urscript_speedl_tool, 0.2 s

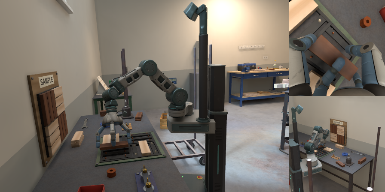R -180 408 895, 7 89 -44, -99 0 -15, 140, tips 0 -79 158, 41 0 158, 0 79 157, 13 0 136. Base. Camera 467, -1 19 98, 100 6 0

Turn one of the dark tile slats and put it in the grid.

speedl(in_tool([0.013, 0.003, 0.026, 0.00, 0.00, 0.00]), a=5)
rq_move(56)
set_thumb([0.000, 0.000, 0.000])
set_index([0.000, 0.000, 0.000])
set_middle([0.000, 0.000, 0.000])
set_ring([0.000, 0.000, 0.000])
set_base([0.000, 0.000, 0.00])
